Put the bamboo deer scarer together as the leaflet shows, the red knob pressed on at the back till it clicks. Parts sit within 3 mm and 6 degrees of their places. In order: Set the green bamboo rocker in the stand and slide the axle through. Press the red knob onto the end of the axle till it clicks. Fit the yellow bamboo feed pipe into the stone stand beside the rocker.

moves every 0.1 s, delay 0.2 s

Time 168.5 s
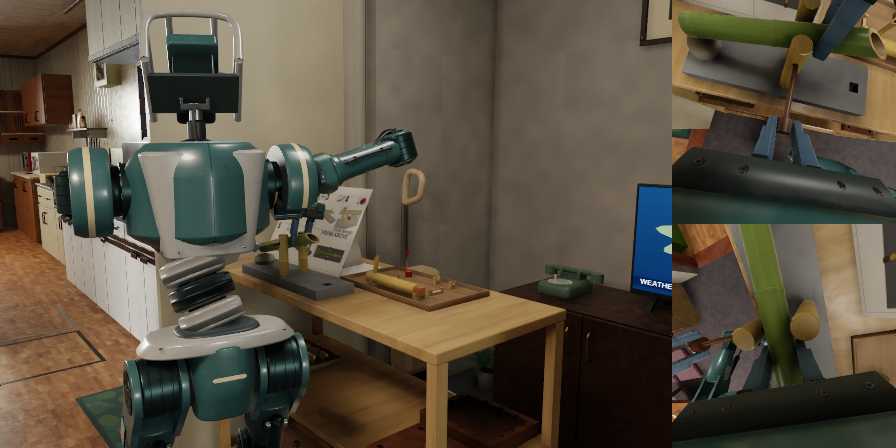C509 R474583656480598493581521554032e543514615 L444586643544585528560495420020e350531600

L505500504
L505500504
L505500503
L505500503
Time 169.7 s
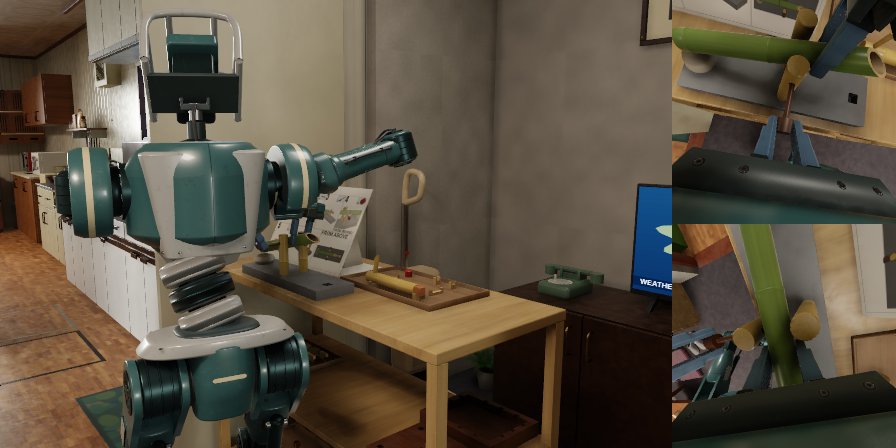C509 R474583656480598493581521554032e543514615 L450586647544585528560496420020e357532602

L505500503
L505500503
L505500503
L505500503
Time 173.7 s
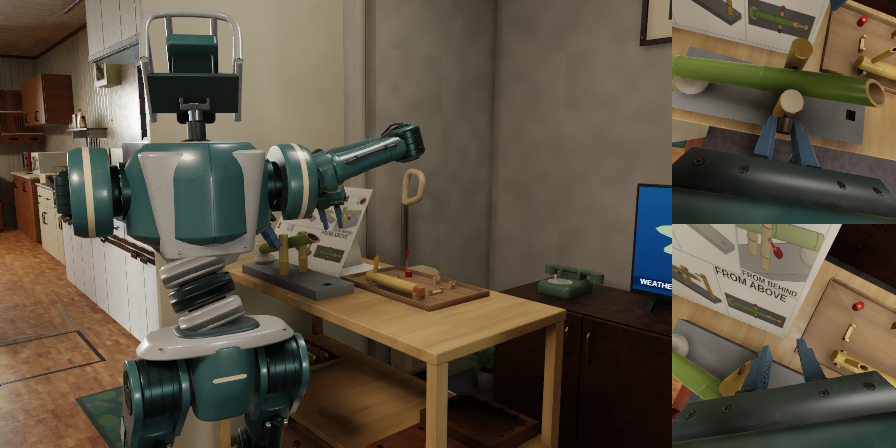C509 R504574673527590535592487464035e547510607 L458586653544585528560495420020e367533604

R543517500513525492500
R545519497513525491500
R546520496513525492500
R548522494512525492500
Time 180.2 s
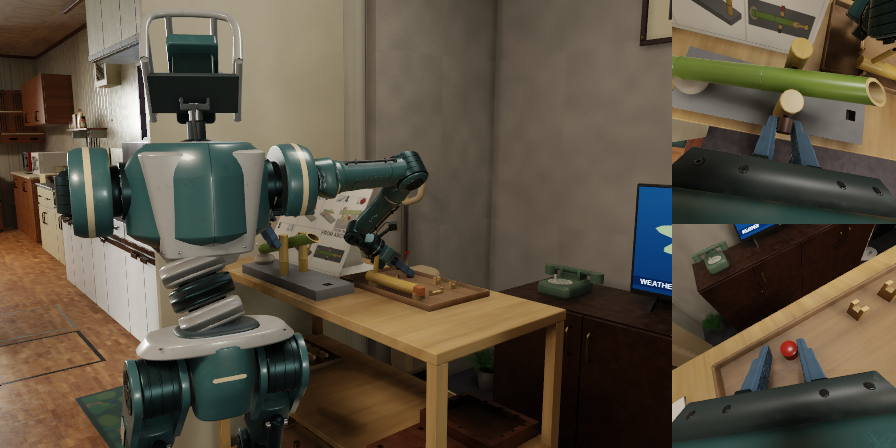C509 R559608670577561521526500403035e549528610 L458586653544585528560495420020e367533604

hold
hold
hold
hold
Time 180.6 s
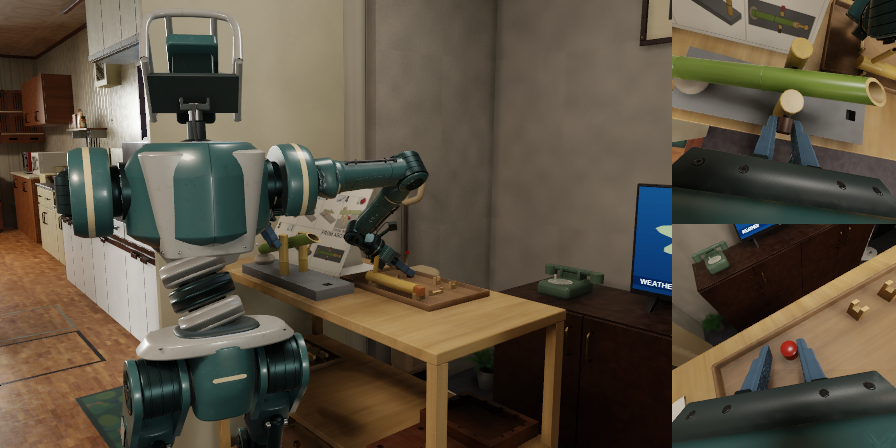C509 R559608670577561521526500403035e549528610 L458586653544585528560495420020e367533604

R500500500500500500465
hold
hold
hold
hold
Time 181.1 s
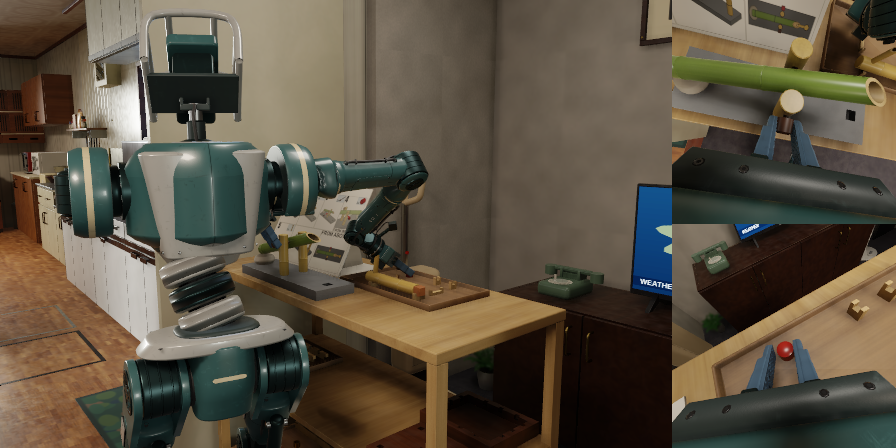C509 R559608670577561521526500403021e549528610 L458586653544585528560495420020e367533604

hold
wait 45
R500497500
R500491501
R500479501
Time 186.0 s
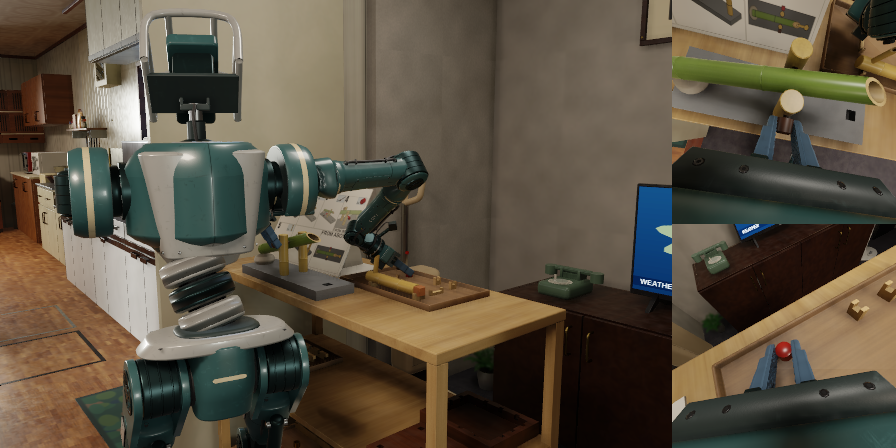C509 R559608670577561521526500403020e549527610 L458586653544585528560495420020e367533604

R498469501500500501500
R488464500498499505500
R477464499494498510500
R463467498491497516500
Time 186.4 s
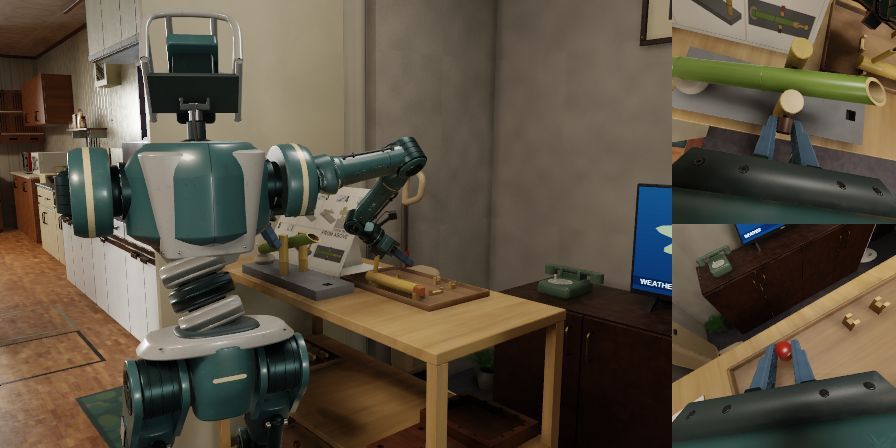C509 R557597670575563521527500404020e547515610 L458586653544585528560495420020e367533604

R453473497489497520500
R447478498487496523500
R446481499486495525500
R447483499486495526500e506516500
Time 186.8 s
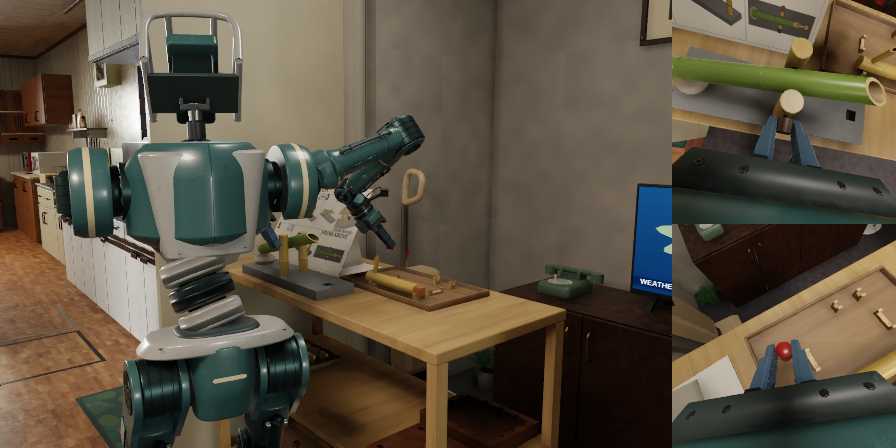C509 R539584669554583513533494406020e546505606 L458586653544585528560495420020e367533604

R450485500486496526500
R452488502486496526500
R455491503486496526500e497521517
R459494504487496525500e490500518
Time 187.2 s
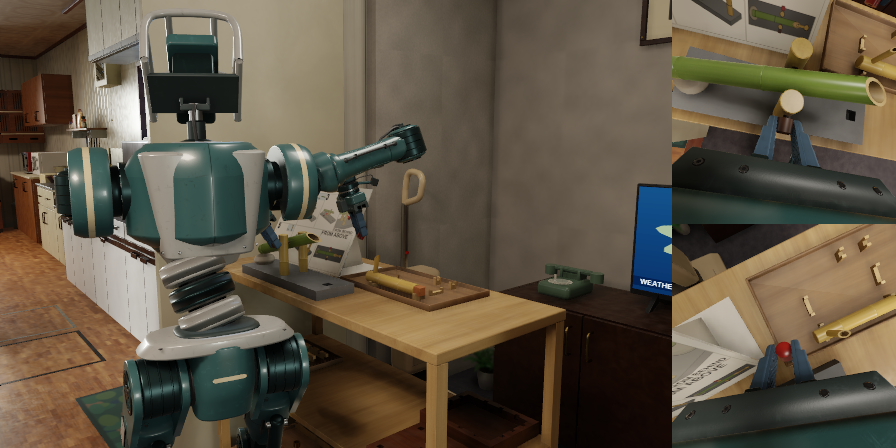C509 R517578669519598497542489410020e548514608 L458586653544585528560495420020e367533604

R461495507487496525500e485489520
R463497509487496526500
R466499510487496526500
R471501511488497525500
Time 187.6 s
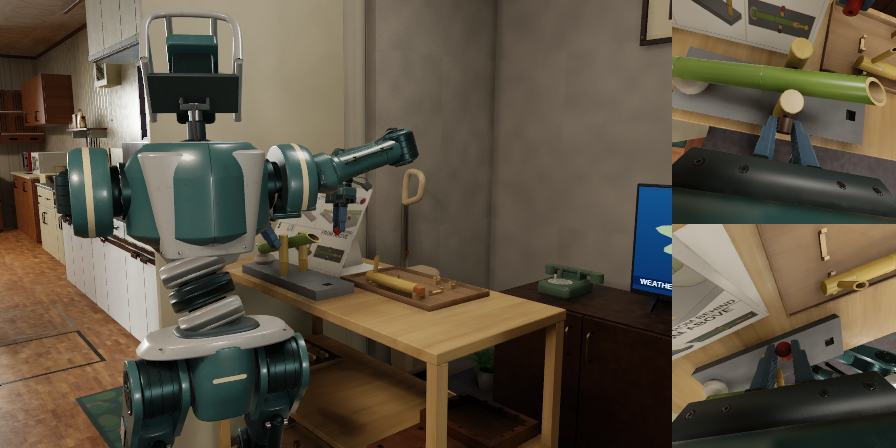C509 R500575671484596478552489416020e542512617 L458586653544585528560495420020e367533604

R475505511489497522500
R482511508492498516500
R489516505495499511500
R495517503
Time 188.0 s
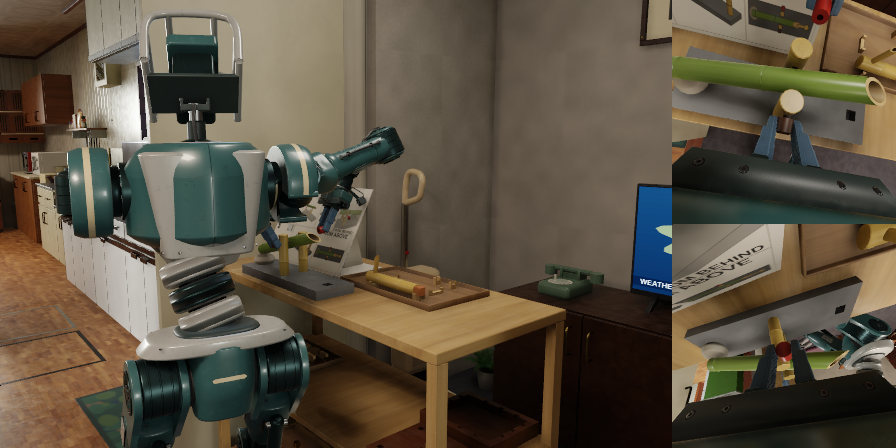C509 R489577675458582462559493420020e534513627 L458586653544585528560495420020e367533604

R499515501
R500509500500500500500
hold
hold
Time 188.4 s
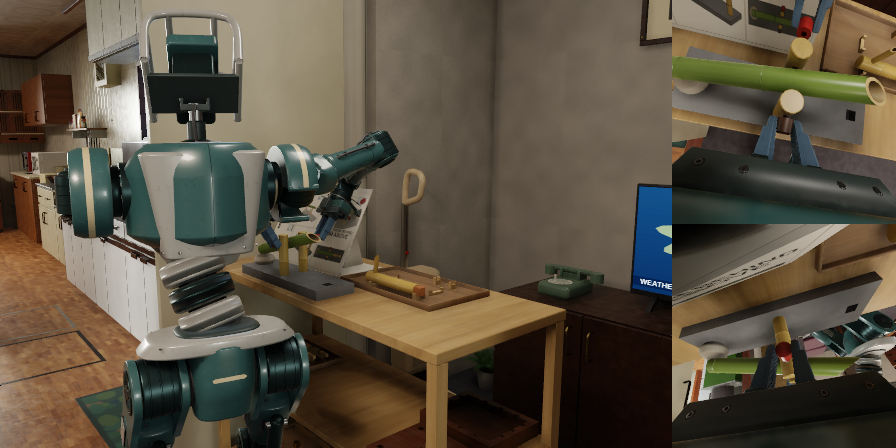C509 R487583676454579460560495420020e532515629 L458586653544585528560495420020e367533604

hold
hold
hold
hold
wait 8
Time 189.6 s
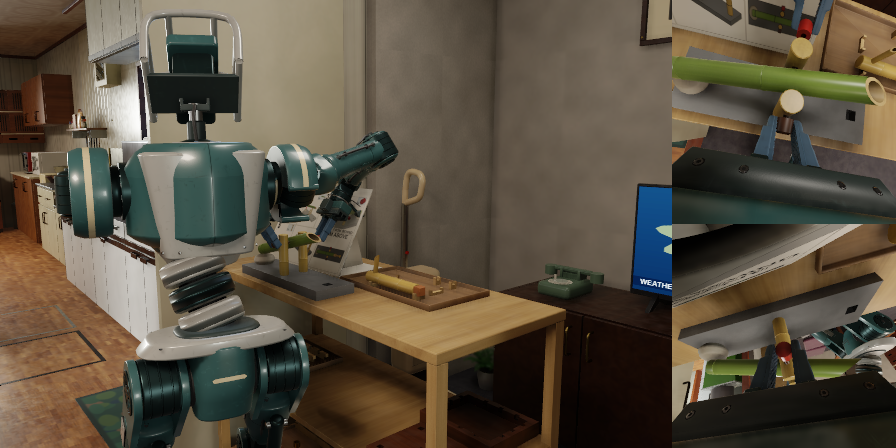C509 R488583676454579460560495420020e532515629 L458586653544585528560495420020e367533604

hold
hold
hold
hold
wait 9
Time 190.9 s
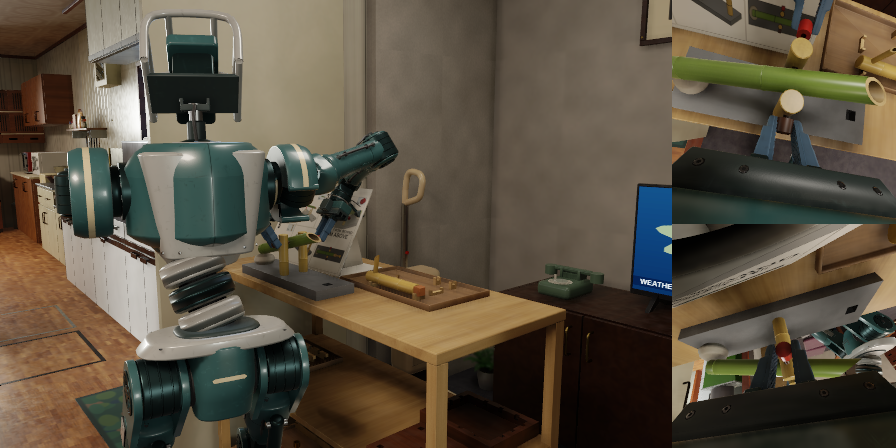C509 R488583676454579460560495420020e532515629 L458586653544585528560495420020e367533604

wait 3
R499500500
R498499499500499500500
R496499499
R496499499
R495499498
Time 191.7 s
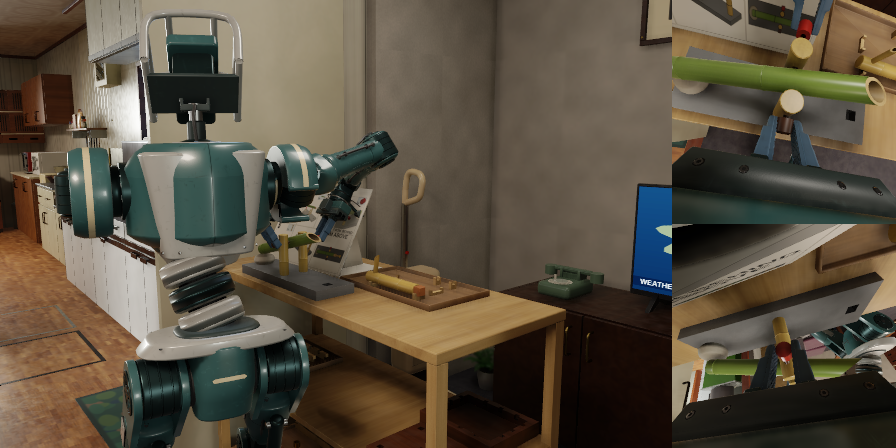C509 R487583676454579460561495421020e531515629 L458586653544585528560495420020e367533604

R495500497
R495500497500500501500
R496500497
R495500497
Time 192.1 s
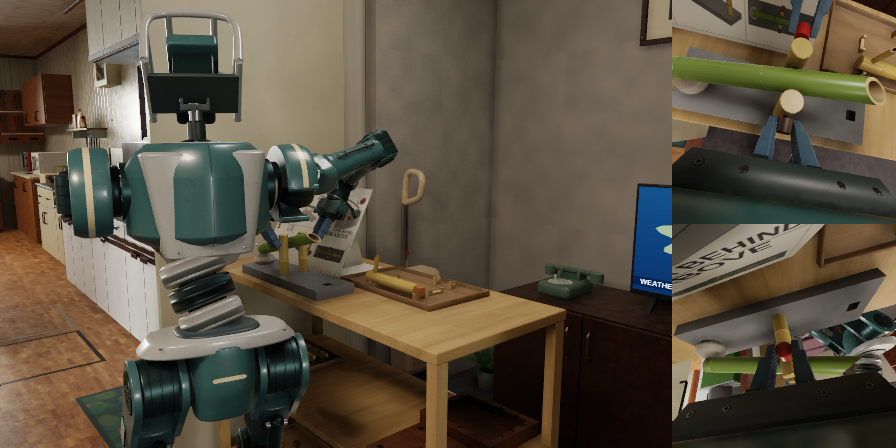C509 R485583675454579460561495421020e532514629 L458586653544585528560495420020e367533604

R495500496
R496500497
R498500498
hold
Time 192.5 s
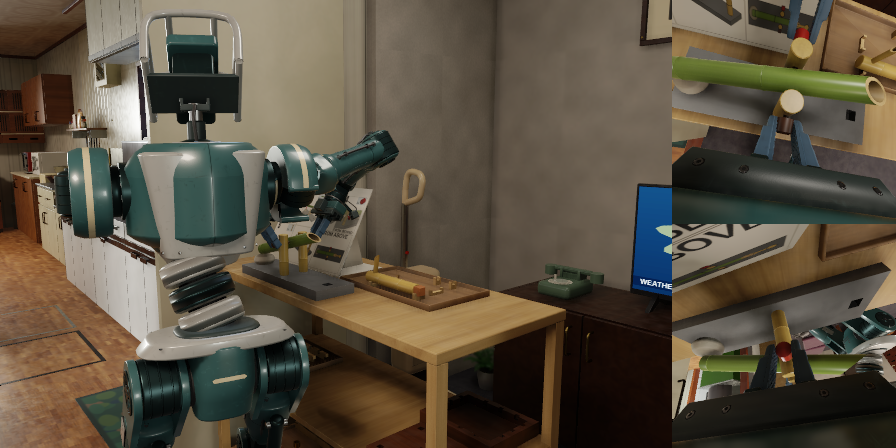C509 R483583673454579460561495421020e532514629 L458586653544585528560495420020e367533604

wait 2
R500500500
R499500500 L501501500
R498500499
R498500498 L502501501
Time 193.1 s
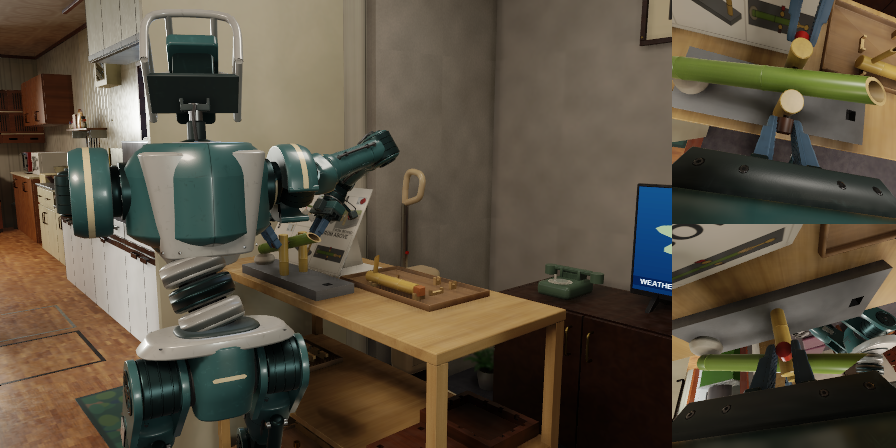C509 R482583673454579460561495421020e532514629 L458586653544585528560495420020e367533604

R498500498 L503501502
R497500498 L504501502
R497500497499499500500
R496500497 L504501503
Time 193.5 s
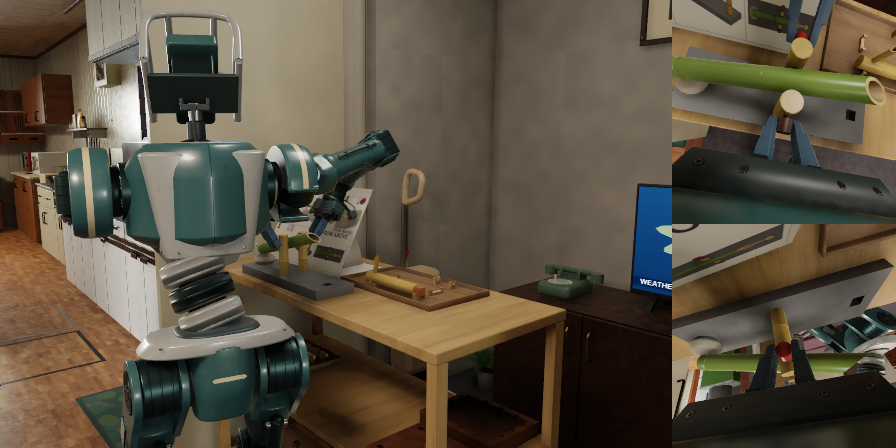C509 R482583673454580461560495420020e533514628 L459586653544585528560495420020e367533604

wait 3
L505501503
R495500496
hold
L505501503
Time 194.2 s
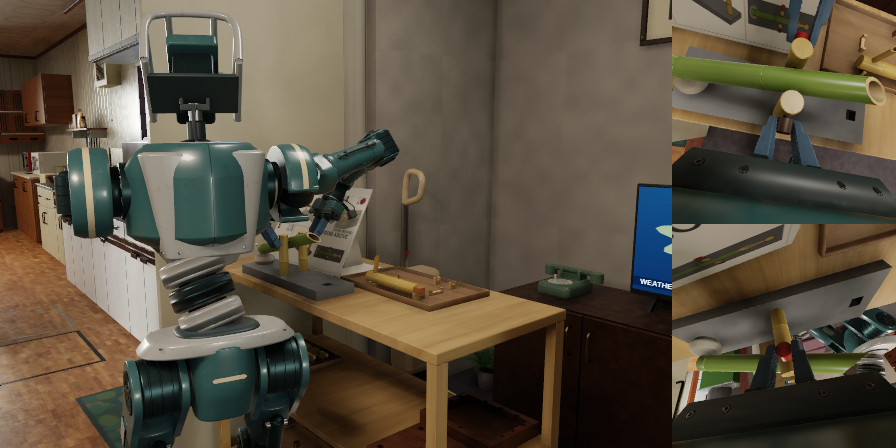C509 R482583673455580460561495421020e532514628 L459586654544586527560495420020e368533604

R495500496
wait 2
R496500497 L504501502
R497500498 L503501502
R498500499 L502501501
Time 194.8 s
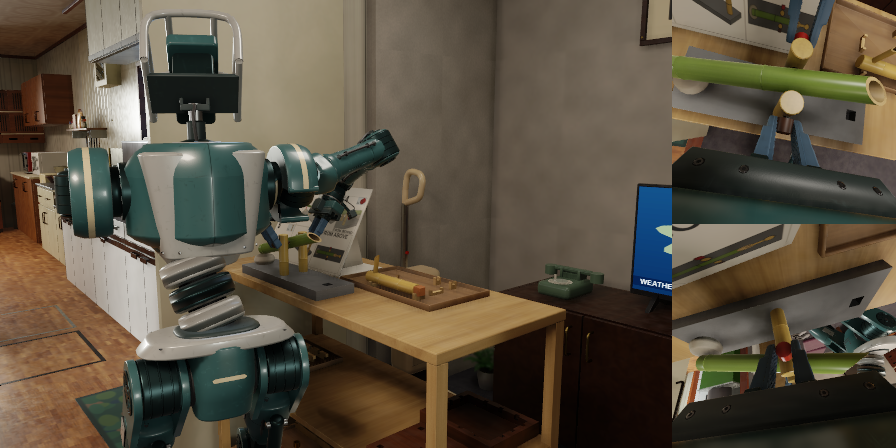C509 R482583673455580460561495421020e532514628 L459586654544586527560495420020e368533604

R500500499 L501501500500500500520
R500500500
hold
hold
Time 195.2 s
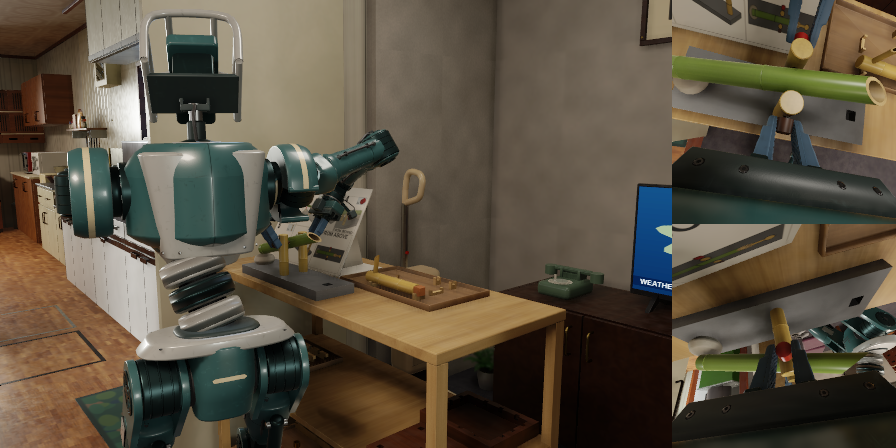C509 R482583673454579460561495421020e532514629 L459586653544586527560495420030e368533604

L499499500
hold
hold
hold
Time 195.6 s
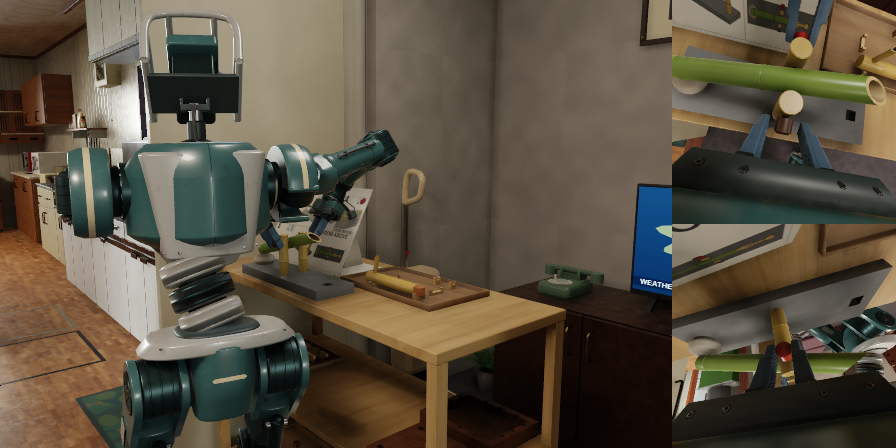C509 R482583673454579459561495421020e532514629 L459586653544586527560495420040e368533604

R501500500
R502500501
R502500501
R502500501
hold
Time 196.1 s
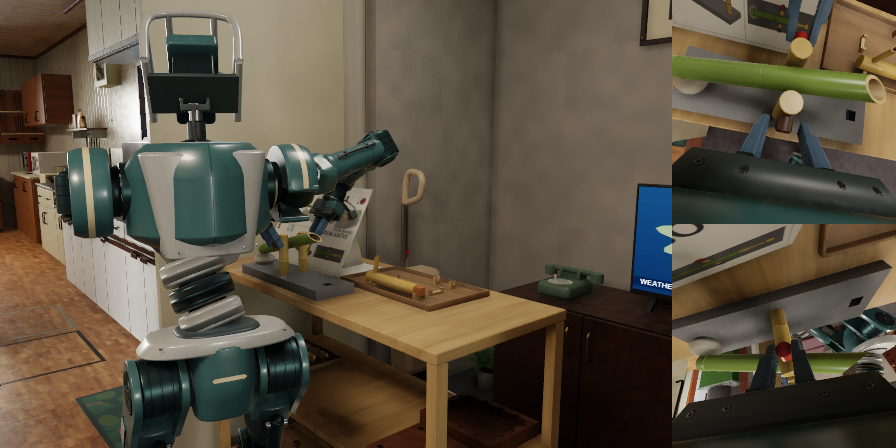C509 R482583673454579460561495421020e532514629 L459586653544586527560495420040e368533604

hold
hold
hold
hold
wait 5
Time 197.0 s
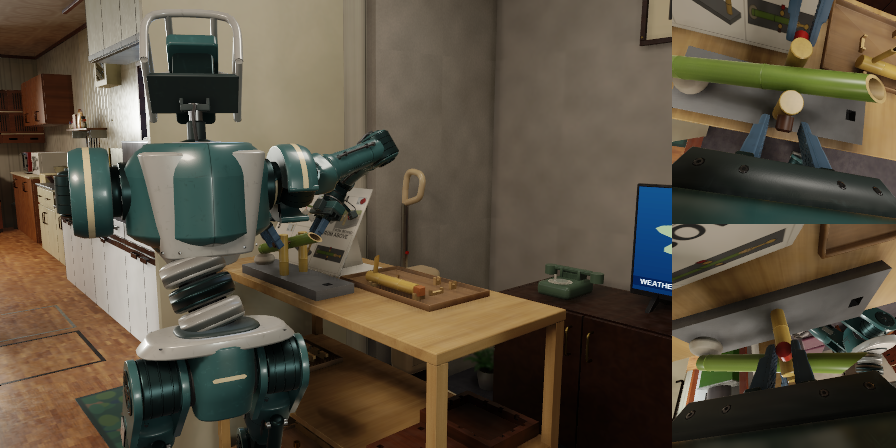C509 R483583673454579459561495421020e532514629 L459586653544586527560495420040e368533604

hold
hold
hold
hold
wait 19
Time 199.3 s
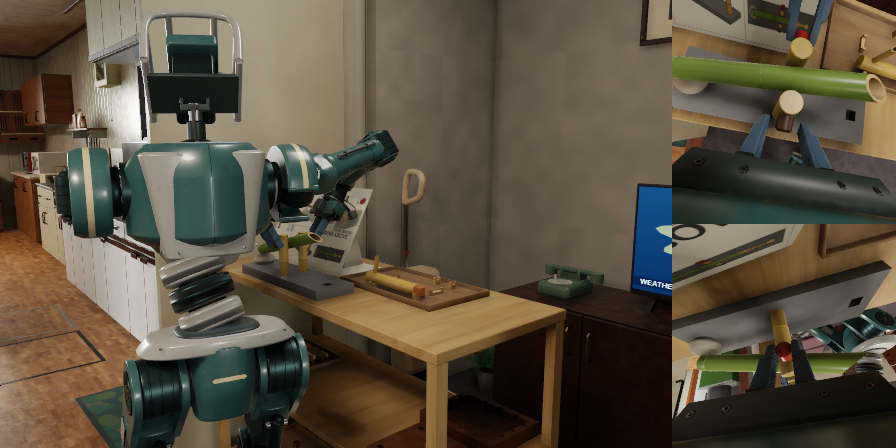C509 R483583673454579459561495421020e532514629 L459586653544586527560495420040e368533604

hold
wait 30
R500500500
R499500499
hold
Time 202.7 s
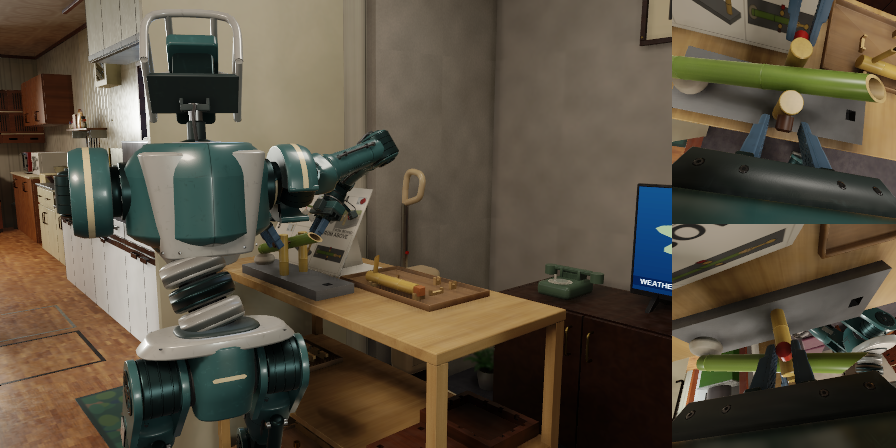C509 R483583673454579459561495421020e532514629 L459586653544586528560495420040e368533604

R498500498
hold
R499500499
R500500500500500500522
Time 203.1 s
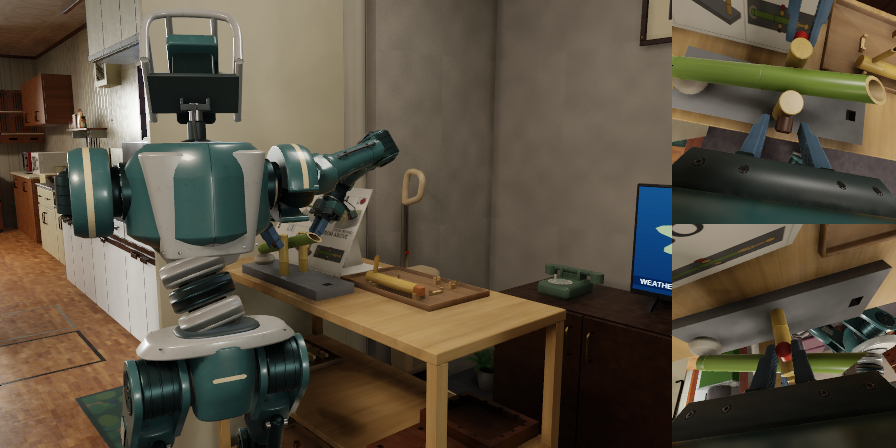C509 R482583673454579460561495421020e532514629 L459586653544586527560495420040e368533604

hold
hold
hold
hold
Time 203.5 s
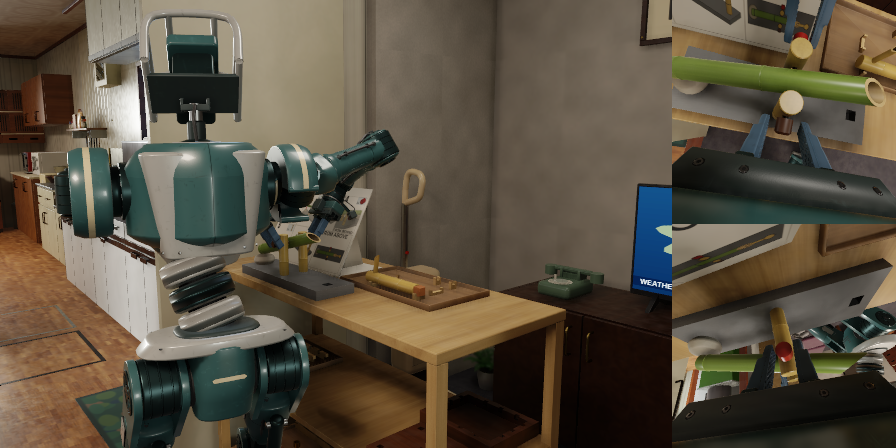C509 R482583673454579460561495421035e532514629 L459586653544586527560495420040e368533604

hold
R500499500
R502496502 L498496499
R506492505 L495490496
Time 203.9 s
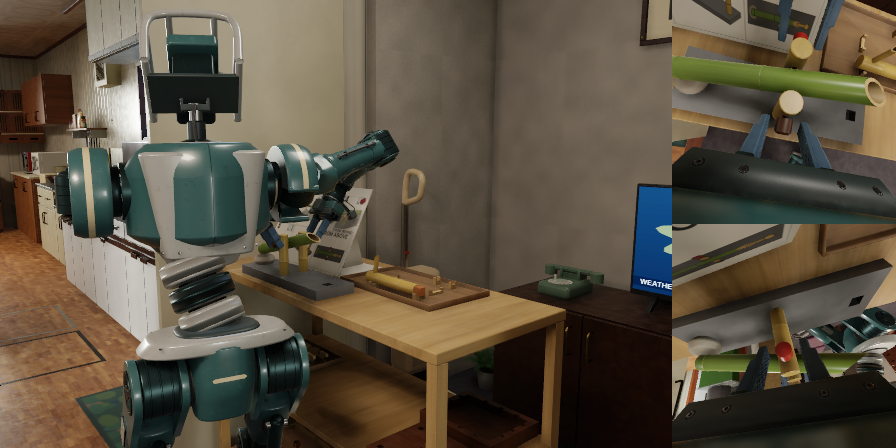C509 R482582673454579460561495421042e532514629 L459586653544586527560495420040e368533604

R511484509 L490480492
R515479511500501498504 L486473488
R516481508500505494500 L484469481
R516488501501510489500 L485470474501500500500
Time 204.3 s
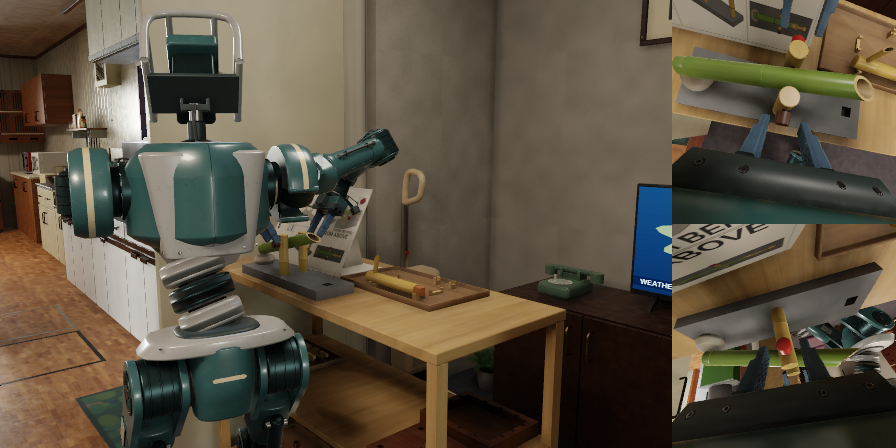C509 R486576676455580460560494421045e532512629 L455578650544585528560495420040e363529603

R515496494501514483500 L489477476
R514501490502517479500e512488482 L493486482
R514504488502518478500e510486482 L497493491
R515505487502519478500e507487485
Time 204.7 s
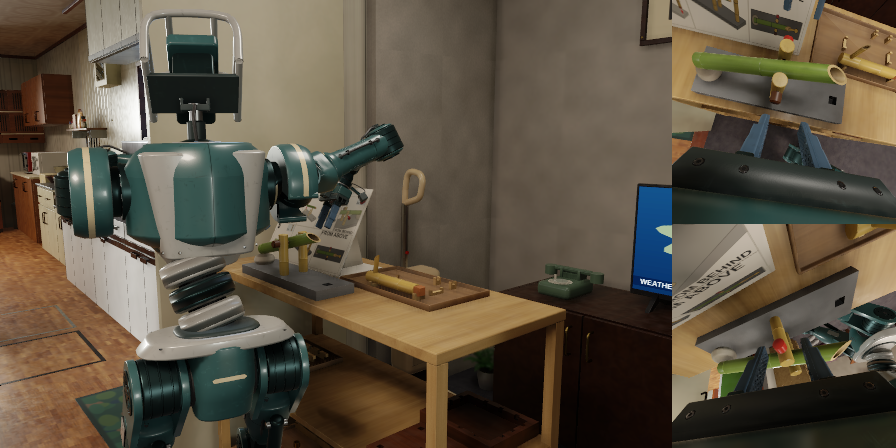C509 R493574674467589469542484410046e536509623 L450569641544585529560496420040e355522601

R516506487501519477500
R517506487501519477500
R517507486501519478500
R517508486501519478500
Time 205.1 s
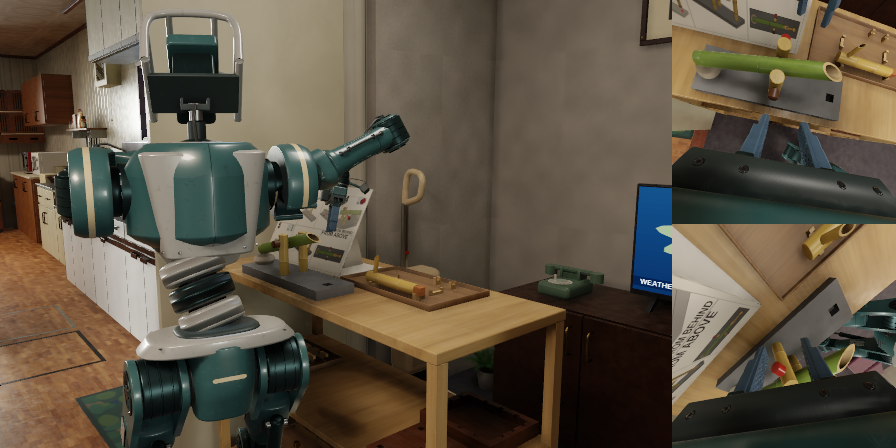C509 R500576669490597477509478403046e537502617 L450568640544585528560496420040e354522600

R517509486501519478500
R518510486501519478500
R518510485501519478500
R518511485500519478500
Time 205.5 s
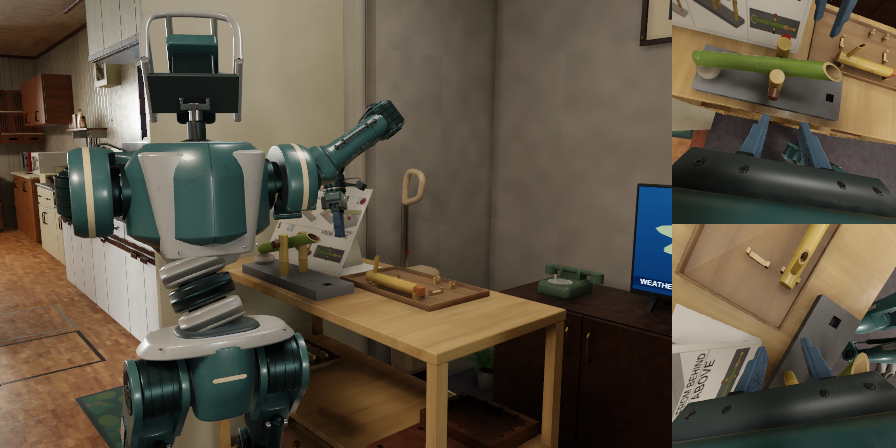C509 R507580663515596478475483405046e532494617 L450568640544585528560495420040e354522600

R518512485500519478500
R518514484501519478500
R518514484501519477500e480502519
R518515484500519478500e485510520
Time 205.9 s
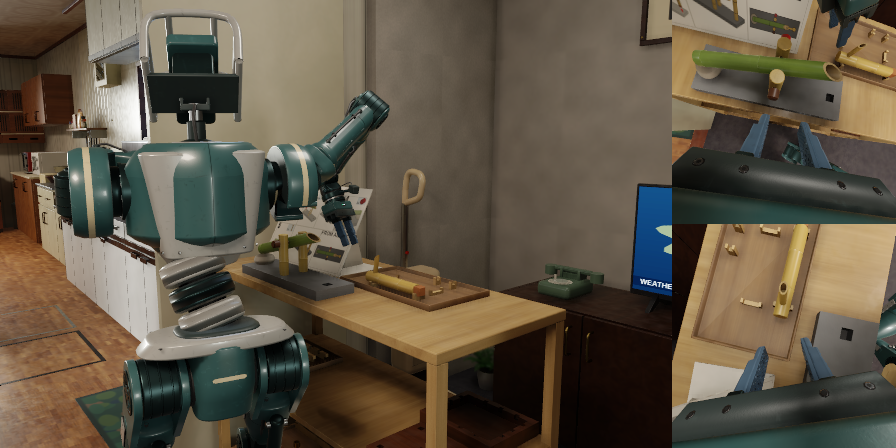C509 R515585657538588471445496416046e522489623 L450568640544585528560495420040e354522600

R518516485500519478500e491518520
R517516485500518479500e493521519
R514514487500515482500e492518517
R511511490501511486500e490512513
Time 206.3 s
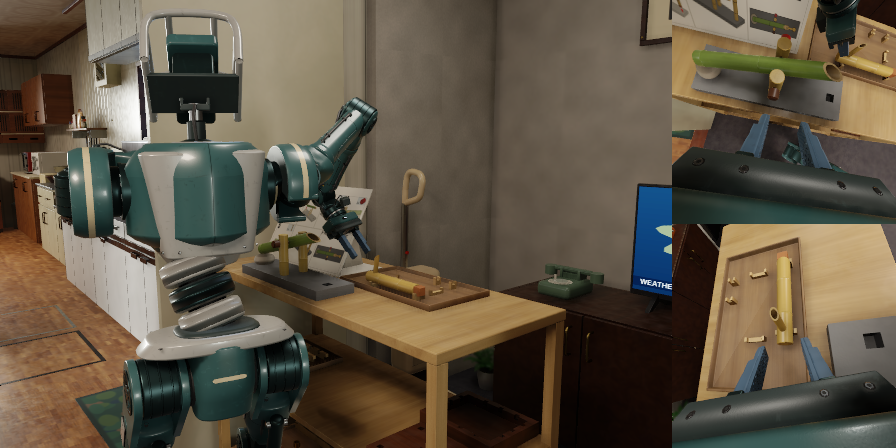C509 R522592650554573458426517434046e518495631 L450568640544585528560496420040e354522600

R506506494501507492500
hold
hold
hold
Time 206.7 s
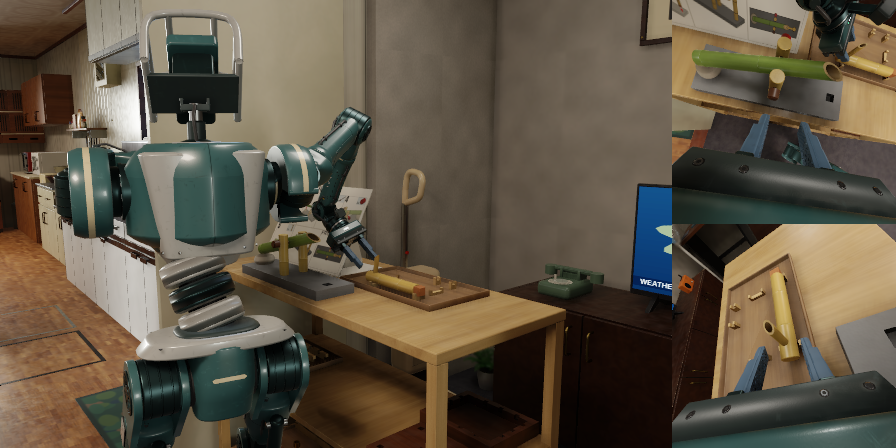C509 R525595647558566452422528443046e515499635 L450568640544585528560495420040e354522600

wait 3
R503504497
R507509493
R512515488
R515519485499501501500
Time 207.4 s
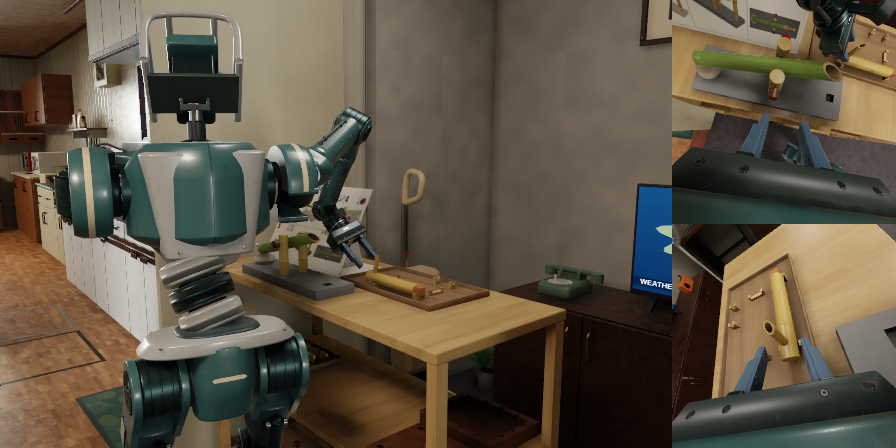C509 R526596646558566452422528443046e516500635 L450568640544585528560495420040e354522600

R516520485
R514518487
R510512491
R506507494
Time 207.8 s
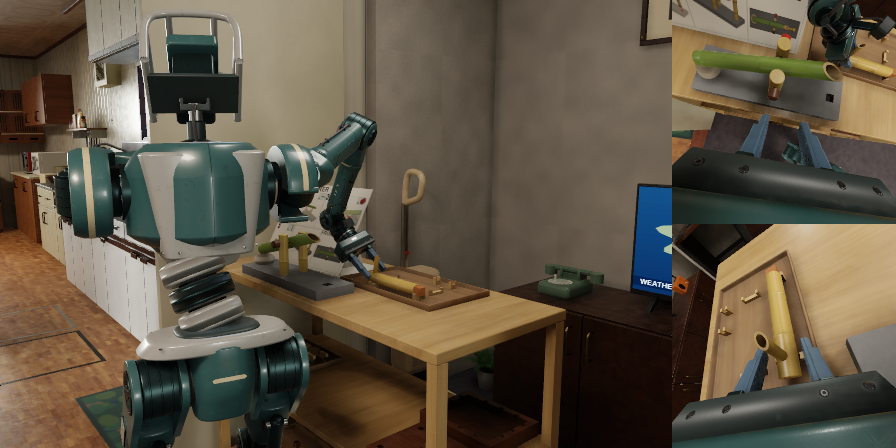C509 R532604641557566451422526444046e519504635 L450568640544585528560495420040e354522600

R503503498
hold
hold
hold
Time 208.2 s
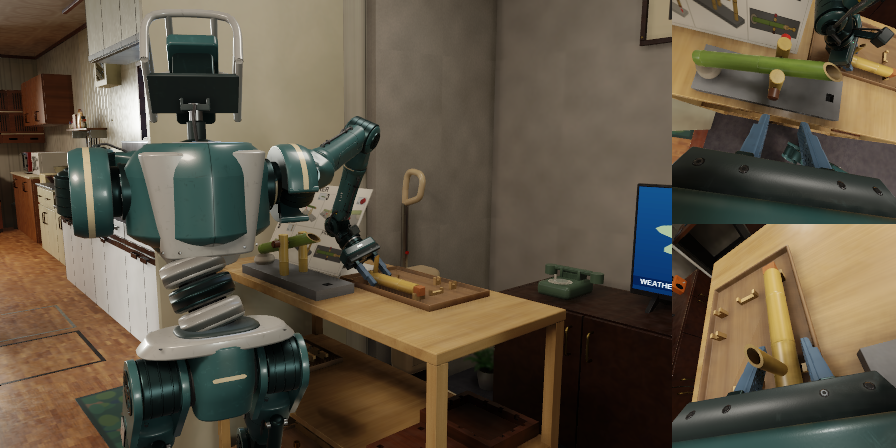C509 R534607639557566451422526444046e520505634 L450568640544585528560495420040e354522600

hold
R500500500500500500460
R500500500500500500460
R500500500500500500460
R500500500500500500465
hold
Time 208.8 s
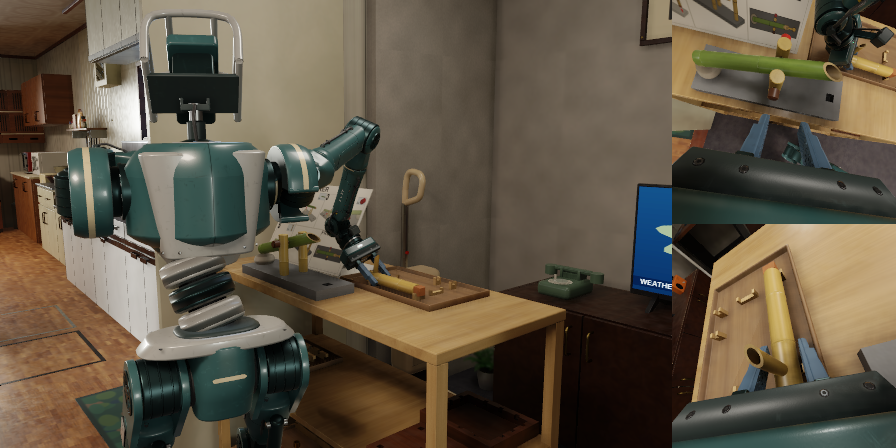C509 R534607639557566451422526444031e520505634 L450568640544585528560495420040e354522600

hold
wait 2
R500495500
R500489500
R502478501500499501500
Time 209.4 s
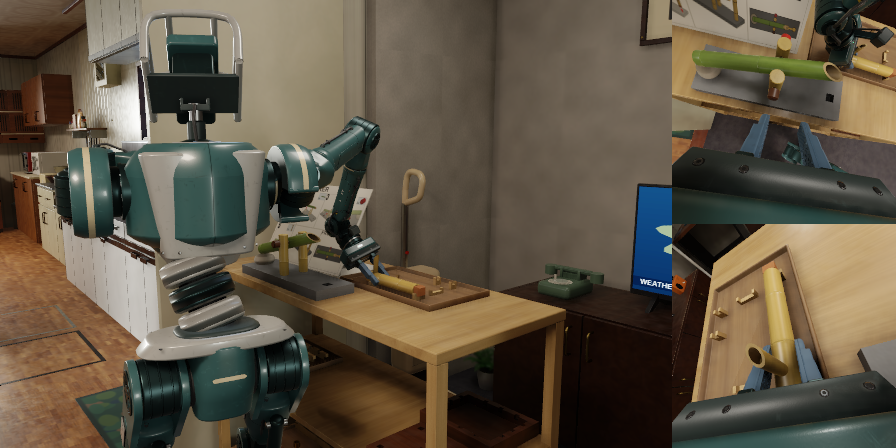C509 R534606639557566451422526444030e521504634 L450568640544585528560495420040e354522600

R507470501498496502500
R518469502495491505500
R530473502492486509500
R538479502490481513500
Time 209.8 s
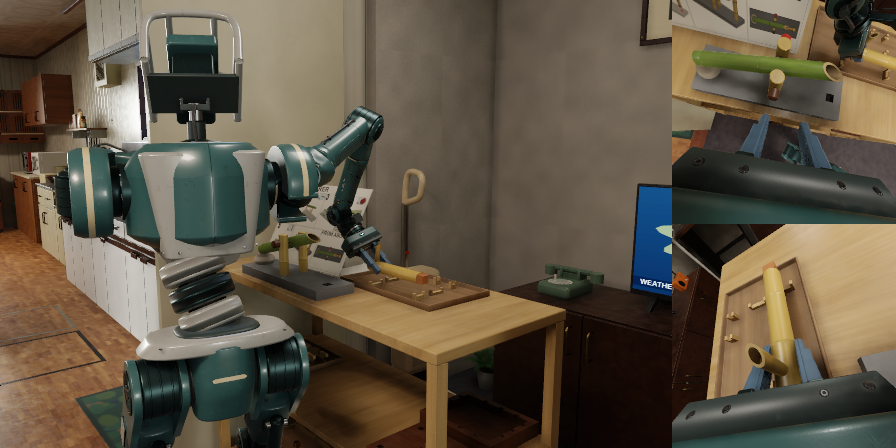C509 R538595639558567454425522438030e524496627 L450568640544585528560495420040e354522600

R540484503488478515500
R537486503487477515500
R533485503487477515500
R529484502487477516500
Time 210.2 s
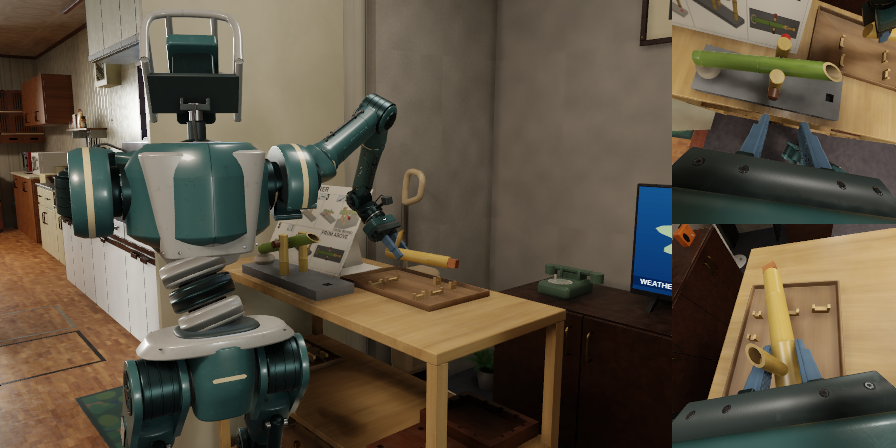C509 R554588640556572459445496417030e531490616 L450568640544585528560495420040e354522600

R524485501487478516500
R518486500487478516500
R514486500487477516500
R509485500486477516500
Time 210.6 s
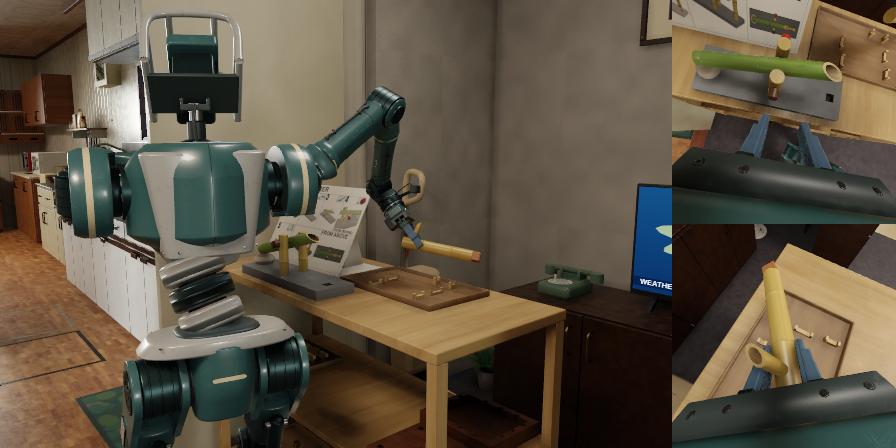C509 R565582640551578463478471407030e535487607 L450568640544585528560495420040e354522600

R505485499486478515500
R500486498486478515500
R495486497486478516500
R490486497485478516500
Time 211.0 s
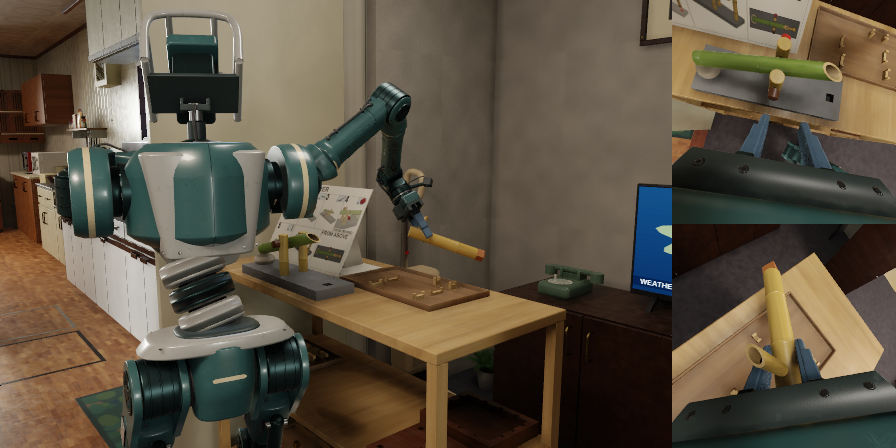C509 R567576640544582464518452414030e537486601 L450568640544585528560495420040e354522600

R485486497486478516500
R480486496486479516500
R476486495486479517500
R470487494485479517500
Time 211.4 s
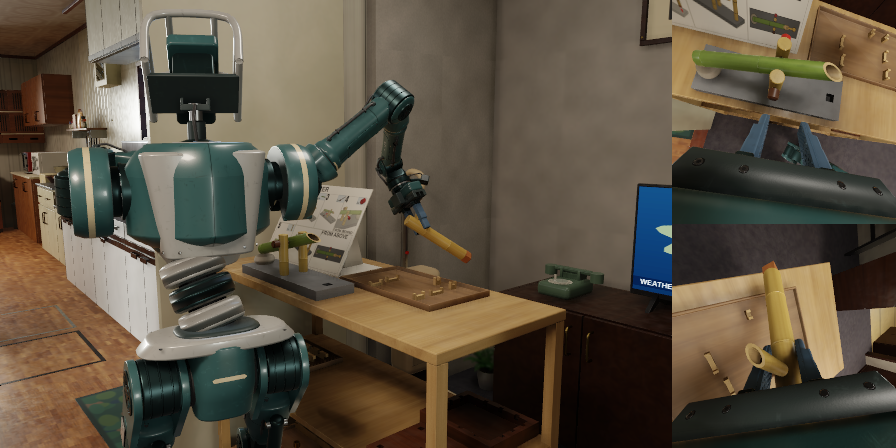C509 R561570638537584460554446436030e538485597 L450568640544585528560495420040e354522600

R466487494485479516500
R461487493486479516500
R456487493486479517500e499499502
R451487492486479517500e498500506
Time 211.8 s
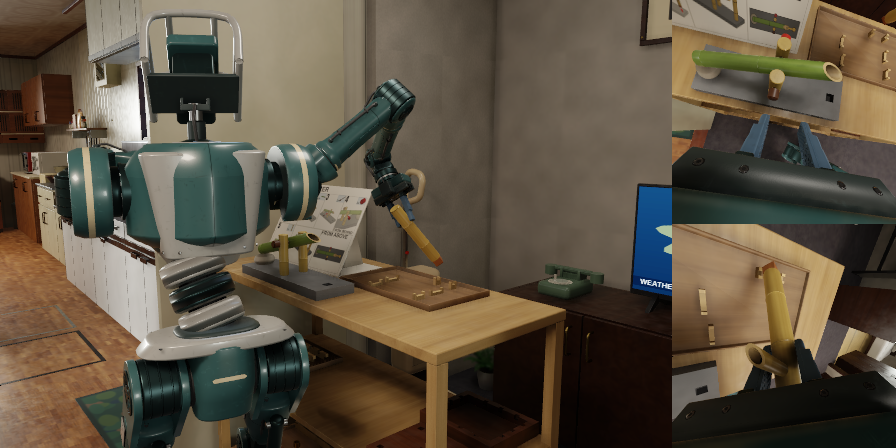C509 R547564636531583453582452469030e538485596 L450568640544585528560495420040e354522600

R447488492485480517500e499503510
R443488491486481517500e499506514
R440489491486481517500e497507518
R439489491487482516500e494507523
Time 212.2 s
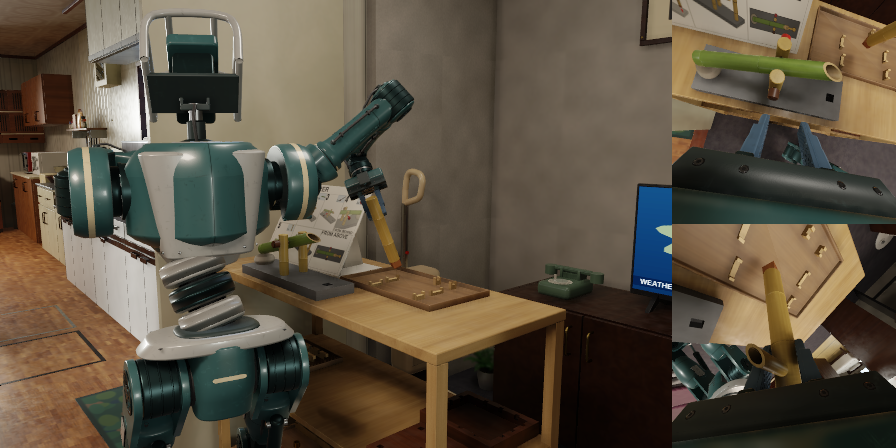C509 R525559632526579445596472505030e537486599 L450568640544585528560496420040e354522600

R441492492488484515500e490505526
R450499493490487513500e488504526
R462508494493491510500e488505523
R479514497496496506500e493506516
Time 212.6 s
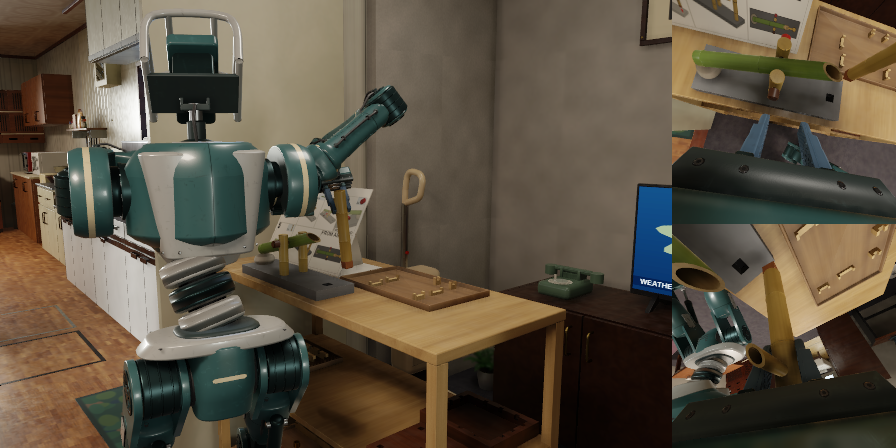C509 R501556629525575438595495532030e533488610 L450568640544585528560496420040e354522600

R492516499499499502500
R498512500
hold
hold
